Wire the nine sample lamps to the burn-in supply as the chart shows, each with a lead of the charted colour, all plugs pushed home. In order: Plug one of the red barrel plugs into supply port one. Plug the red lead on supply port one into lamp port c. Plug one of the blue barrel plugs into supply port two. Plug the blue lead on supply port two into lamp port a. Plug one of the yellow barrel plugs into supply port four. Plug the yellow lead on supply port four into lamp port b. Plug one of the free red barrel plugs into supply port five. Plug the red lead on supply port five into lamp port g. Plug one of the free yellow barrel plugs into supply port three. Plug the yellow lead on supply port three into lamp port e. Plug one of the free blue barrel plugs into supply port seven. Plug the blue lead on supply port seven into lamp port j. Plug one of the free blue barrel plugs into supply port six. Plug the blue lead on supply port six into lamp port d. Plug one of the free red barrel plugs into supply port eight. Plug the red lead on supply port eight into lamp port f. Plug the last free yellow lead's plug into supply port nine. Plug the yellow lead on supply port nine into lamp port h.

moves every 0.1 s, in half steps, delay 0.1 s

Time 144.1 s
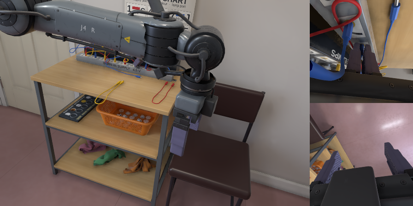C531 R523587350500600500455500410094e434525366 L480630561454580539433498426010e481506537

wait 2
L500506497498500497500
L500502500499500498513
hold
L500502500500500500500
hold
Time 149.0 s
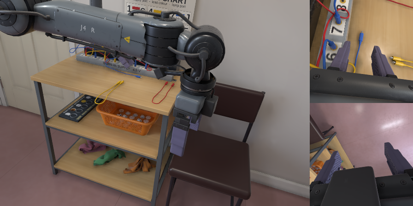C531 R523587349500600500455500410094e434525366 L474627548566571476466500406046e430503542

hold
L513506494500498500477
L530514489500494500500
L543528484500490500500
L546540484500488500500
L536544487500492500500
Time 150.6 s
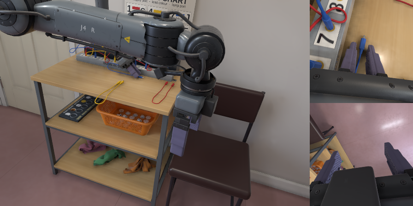C531 R523587349500600500455500410094e434525366 L485640544569570481474500404023e438517529

hold
hold
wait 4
L500502497500500500522
hold
hold
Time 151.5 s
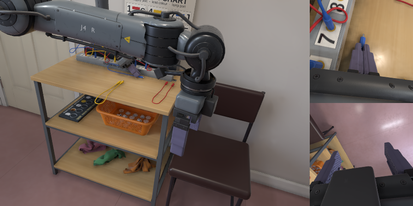C531 R524587349500600500455500410094e434525366 L486640544569570482474500404004e438517529

hold
hold
hold
hold
L504502512
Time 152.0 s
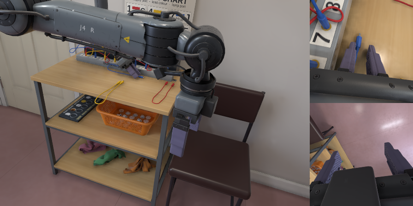C531 R523587349500600500455500410094e434525365 L485640543569570481473499404025e438517529

hold
hold
L503494510501498502497
L503484510501498502521
L497464505
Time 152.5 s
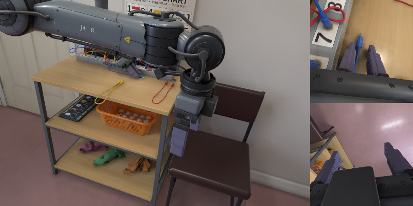C531 R523587349500600500455500410094e434525366 L485639544568571481474500403026e438516530

L482446504
L466430509501502502500e464422567
L456428512e463424557
L456464512499502498500
L462506510
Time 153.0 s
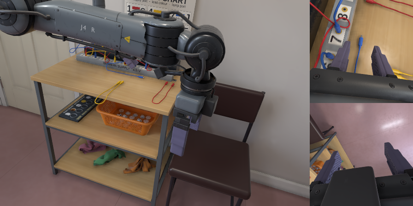C531 R524587350500600500455500410094e435525366 L479624546567572482474500404046e430498546

L478524502499502498500
L492522499
hold
hold
hold
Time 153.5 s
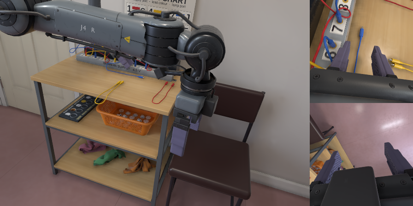C531 R524587349500600500455500410094e434525366 L474627547568571480472500404046e428502542

L513504497500498497480
L527510492499494496500
L540516486499486493500
L549524487499480488500
L549532487499480488500
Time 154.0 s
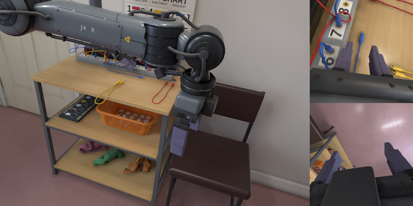C531 R524587349500600500455500410094e434525366 L479629546571568484478500403029e429506539

L543536489498484491500
L532534495499490496500
L519530498
L510520500
L504514499
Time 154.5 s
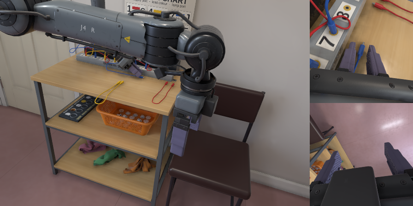C531 R524587349500600500455500410094e434525366 L489637543577563492490500401026e436520523

hold
hold
L500502500500500500474
hold
hold
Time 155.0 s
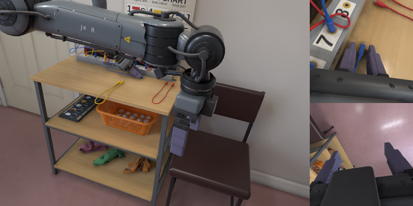C531 R523587349500600500455500410094e434525366 L489639543577563492490500401026e438522520

hold
hold
hold
hold
hold
hold
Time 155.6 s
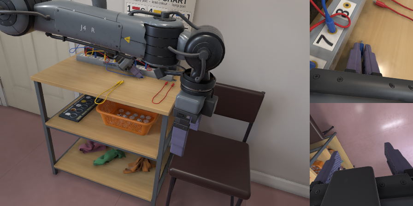C531 R523587349500600500455500410094e434525366 L489639543577563492490500401010e438522520

hold
L500494500
L500484503498502501500
L496458521497504505500
L491436540496508511500
L485424565496516521500
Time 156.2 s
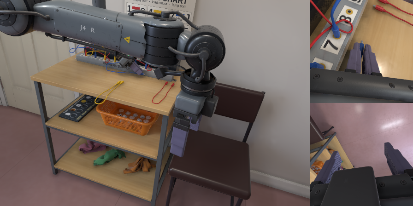C531 R523587349500600500455500410094e434525366 L489633546575565490488498401010e434515529

L485426581499522534500
L482436588509526547500e568366612
L476450583518528555500
L468464569523528561500
L463472560528526562500e644414531
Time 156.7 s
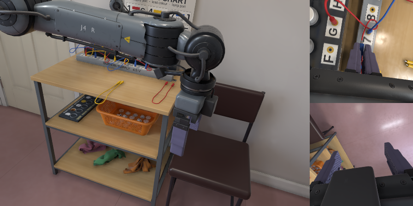C531 R523587349500600500455500410094e435525366 L483616568540590484468498405010e447482560

L458480553531524562500e647442506
L455486553534522562500e621466489
L451490551537520563500
L447492549538520562500
L444498542537518560500
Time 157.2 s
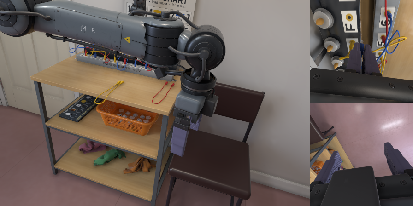C531 R524587349500600500455500410094e434525366 L471612582484598513448503415010e479468561

L442506536533514555500
L445514531525510544500
L451518528516506530500
L468520520510504515500
L483518511
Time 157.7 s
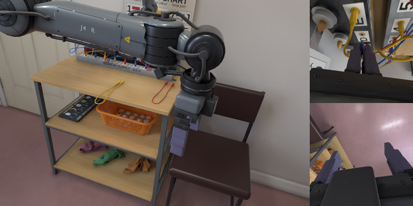C531 R523587349500600500455500410094e434525366 L457614592451578538439500421010e477486555

L494510505
hold
hold
hold
hold
hold
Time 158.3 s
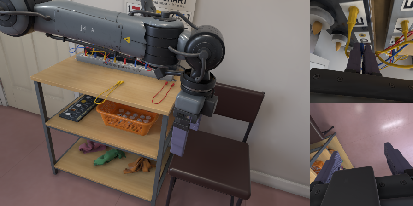C531 R524587349500600500455500410094e434525366 L456616593451578539438500421010e476490553

hold
L500508503500500503500
L500516503
L500516500500500503500
L500510500
L500510500
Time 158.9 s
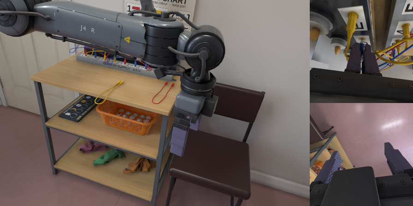C531 R523587349500600500455500410094e434525366 L456619593449577539438499421010e475494550

L500514500
L502518496498500497500
L504520492496500495500
L504522492
L505524491
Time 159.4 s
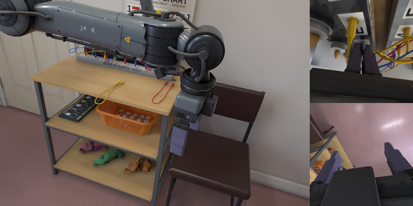C531 R523587350500600500455500410094e434525366 L456621593449577538438498421010e475497548

hold
L504516492
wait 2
L502510496498500497500
L499504498499500498513
L500502500500500500500
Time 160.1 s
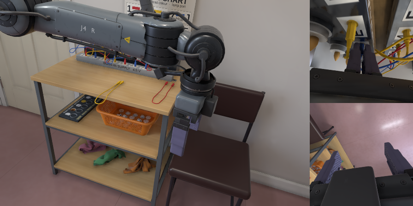C531 R524587350500600500455500410094e434525366 L456622593448576539439498421010e475499547

hold
hold
hold
hold
L501498502
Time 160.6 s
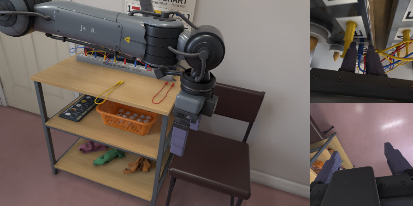C531 R523587349500600500455500410094e434525366 L456622593448576539439498421023e475499547

L502488499
L505472496
L512442493499498498500
L520416487502496496500
L530404476504490486500
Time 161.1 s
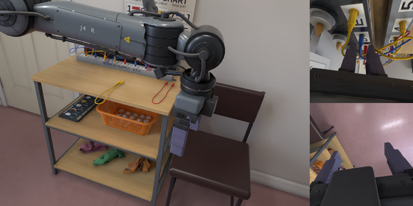C531 R523587349500600500455500410094e434525366 L458612592449577538439499421023e477490552

L537406460507482477500
L551418442511472466500
L563434428513464454500
L566454420513460449500
L570470417515458448500
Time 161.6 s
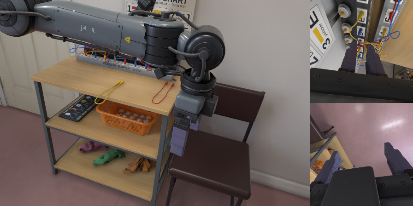C531 R524587349500600500455500410094e434525366 L470592579464586537458521412023e492457558

L572486413516458446500
L573496415517458444500
L573506415517460444500
L572516417518460445500
L572524417516460446500
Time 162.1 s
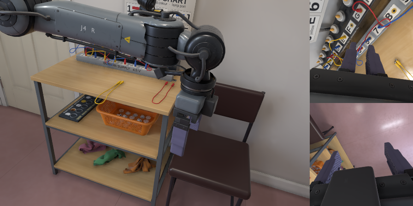C531 R524587349500600500455500410094e434525366 L489588555497591542512542410023e495453556

L572530420518460445500
L570538424518460445500
L566546425518460445523
L561556432518460445500
L554564437516460446500
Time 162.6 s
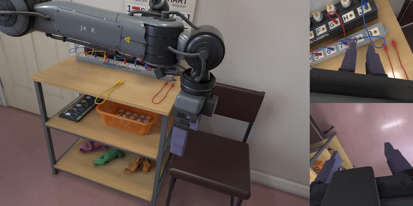C531 R523587349500600500455500410094e434525366 L510599531524575562570531435023e479489552

L548576447516462449500
L539586456516466452500
L526584472511478466500
L514576486507488479500
L507556499504494489500
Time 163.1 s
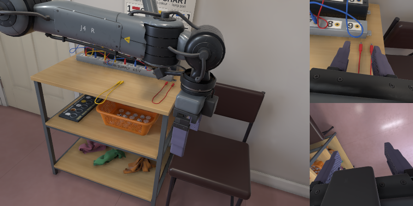C531 R523587349500600500455500411094e434525366 L520620519530554578592503462046e486514525

L503534500499498496500
L500516500
L500504503500500500500
hold
hold
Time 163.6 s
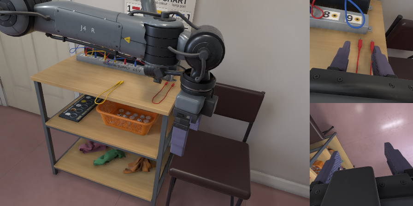C531 R523587349500600500455500410094e434525366 L521626519531553579593500464046e487519515

L500494500
L503488500
L501492502503502500500
L500498503506500498500
L499506498
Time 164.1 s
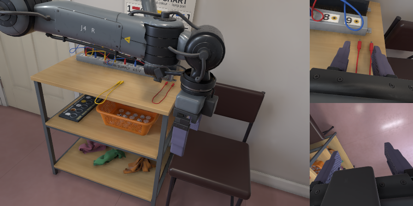C531 R524587349500600500455500410094e434525366 L521625519531552580593500463046e488518516

L499508498
L500506500
hold
hold
hold
L506504513498500501477
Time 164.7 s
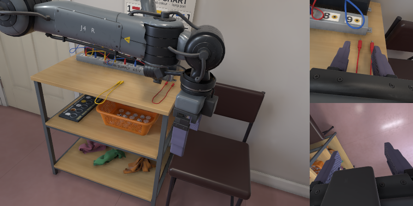C531 R523587349500600500455500410094e434525366 L521626519531550581593500464046e487519514

L511514530496500501500
L515528542490500503500
L516540543487500506500
L513542533
L508540519496500501500
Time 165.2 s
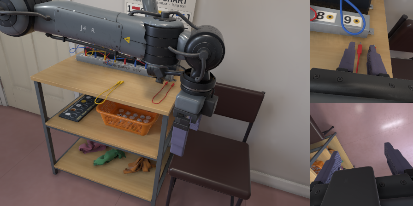C531 R524587349500600500455500410094e434525366 L524632528530556577593500464023e489519514

L503530508
L501518504
L501508502
hold
L500502500500502500477
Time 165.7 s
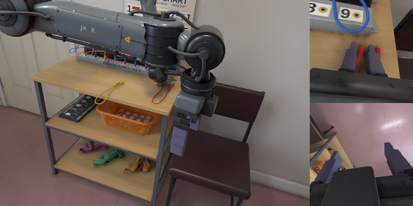C531 R524587349500600500455500410094e434525366 L526639530529557576593500464023e488522507

hold
hold
hold
hold
hold
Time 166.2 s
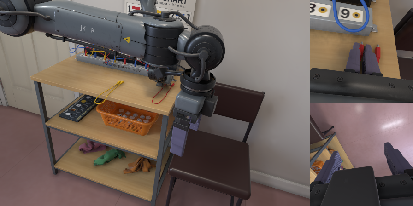C531 R523587349500600500455500410094e434525366 L526639530530557576593500463010e488522507

hold
hold
L498492501498500501500
L500480503498504504500
L496462508498516517500
L492450509496528531500
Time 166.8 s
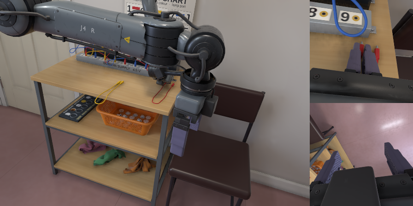C531 R523587349500600500455500410094e434525366 L525636530530559575592503461010e489520511

L490450516495536542500
L486458518496542549500
L485466517495546552500
L485472517494548553500
L485476520494548553500
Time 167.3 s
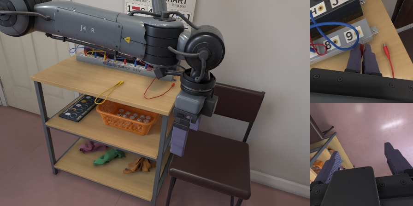C531 R523587349500600500455500410094e434525366 L522624535527575561561535429010e496503532

L488478520492546552500
L488482517492546552500
L488484520495546552500
L488488520494546551500
L489490519492546552500
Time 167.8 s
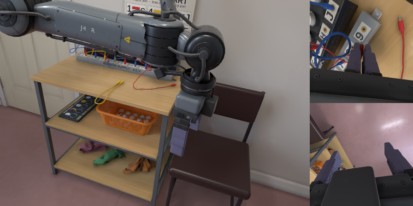C531 R524587349500600500455500410094e434525366 L519619539513586549509548413010e501489540

L490492520494546553500
L489494519495546552500
L489498519494546551500
L489500519494546551500
L489504519494544551500
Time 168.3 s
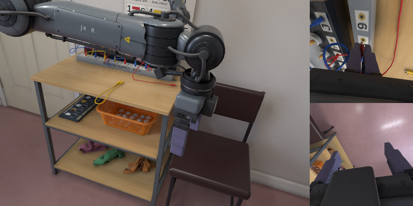C531 R523587349500600500455500410094e434525366 L515617546486589544444529423010e505487538

L488510520494542548500
L486518518495536539500
L485524517497526528500
L490524510498514514500
L495522507
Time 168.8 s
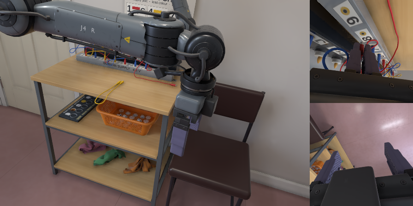C531 R523587349500600500455500410094e434525366 L512622550469582548416500445010e509495528

L498512504500502500500
hold
hold
hold
L502510499500500503500
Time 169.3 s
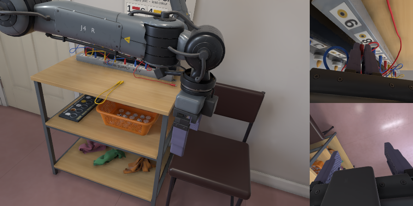C531 R524587349500600500455500410094e434525366 L511624551469582549416500446010e508498525

L502516499498500507500
L500514497
L501510502
L500512503
L499514498
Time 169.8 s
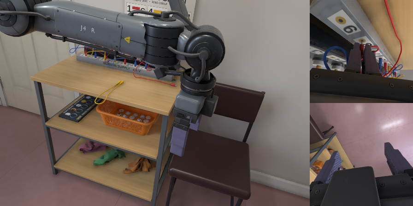C531 R524587349500600500455500410094e434525366 L512627551467581548416497446010e508502521

L502514496499500498500
L502518493498500497500
L503520490
L503520490
L501514492496500498500
